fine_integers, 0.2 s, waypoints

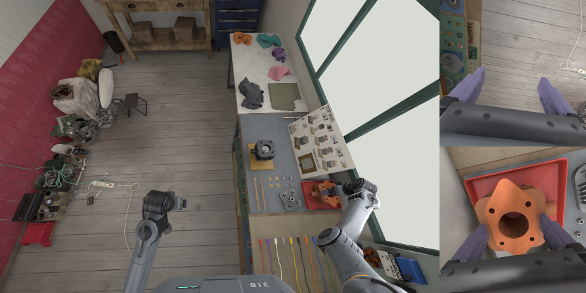R 300 -661 113, 0 0 -100, 0 100 0, 92. L 251 200 288, 0 0 -100, 0 100 0, 94. Base. Head -2 66. Camera 219 -2 1008, 40 -1 -92, -3 -100 0
29970,-66089,11295,73,-31412,0,9171,25054,19968,28807,0,-31415,10,9400,0,0,0,-266,11565

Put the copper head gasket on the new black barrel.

29978,-65892,11195,75,-31395,-5,7565,25060,20029,28841,0,-31416,1,9400,18,7,1,-266,11565
